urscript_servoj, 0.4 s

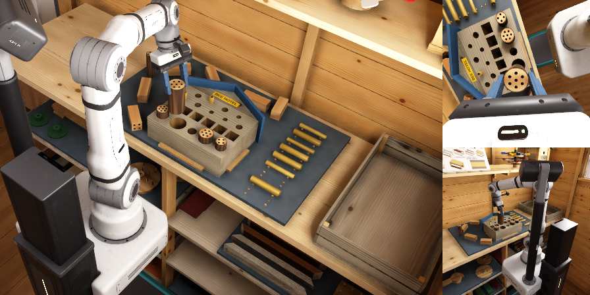R joints -19 -7 116 -13 78 126, 385 57 1117, -2 -24 -97, -97 24 -4, 51. Torso joints 441. Base. Camera -523 -658 2049, 60 36 -71, 58 -81 9
servoj([-0.3239, -0.1299, 2.0160, -0.2291, 1.3645, 2.2058])
rq_move(137)
set_torso([0.441])
set_base([0.000, 0.000, 0.0000])

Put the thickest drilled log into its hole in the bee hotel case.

servoj([-0.2872, -0.1129, 2.0825, -0.2319, 1.3121, 2.1804])
rq_move(160)
set_base([0.000, 0.000, -0.0003])
